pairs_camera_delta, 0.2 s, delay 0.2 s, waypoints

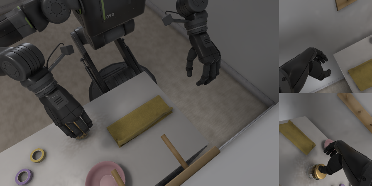R -177 79 572, 5 52 85, 71 58 -39, 49, tips 15 13 125, 21 78 126, 4 76 125, -13 76 122, -28 80 110. L 180 -50 613, -8 73 68, -54 -60 58, 31, tips 15 -24 124, 21 -70 125, 4 -71 125, -12 -71 121, -28 -73 109. Camera 660, -3 -52 -85

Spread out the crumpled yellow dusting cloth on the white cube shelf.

R: position x=+30 y=+6 z=-2 rotation rx=-0.1 ry=+0.0 rz=+0.2 grip=-16 thumb thumb_x=+0 thumb_y=+8 thumb_z=-1 index index_x=+0 index_y=-8 index_z=-1 middle middle_x=+0 middle_y=-6 middle_z=+0 ring ring_x=+0 ring_y=-4 ring_z=+0 little little_x=+0 little_y=-7 little_z=+0 | L: position x=-19 y=+18 z=+5 rotation rx=+0.4 ry=-1.0 rz=+0.0 grip=+1 thumb thumb_x=+0 thumb_y=+0 thumb_z=+0 index index_x=+0 index_y=+1 index_z=+0 middle middle_x=+0 middle_y=+0 middle_z=+0 ring ring_x=+0 ring_y=-1 ring_z=+0 little little_x=+0 little_y=+0 little_z=+0
